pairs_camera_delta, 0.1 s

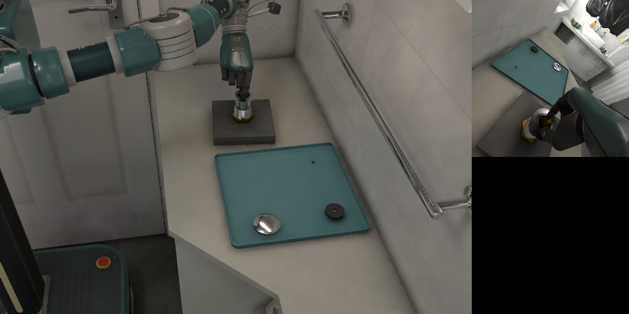R 17 -169 1318, -1 74 67, 13 67 -73, 9, tips 16 31 124, 15 65 126, 7 45 62, -10 43 56, -22 42 51. Base. Camera 879, 1 -74 -67

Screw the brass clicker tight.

position x=+0 y=+1 z=+0 rotation rx=+0.3 ry=-17.1 rz=-15.5 grip=+4 thumb thumb_x=+0 thumb_y=-2 thumb_z=+0 index index_x=+0 index_y=+2 index_z=-1 middle middle_x=+0 middle_y=+0 middle_z=+0 ring ring_x=+0 ring_y=+0 ring_z=+0 little little_x=+1 little_y=+0 little_z=+0 | base forward=+0 left=+0 turn_left=+0.0
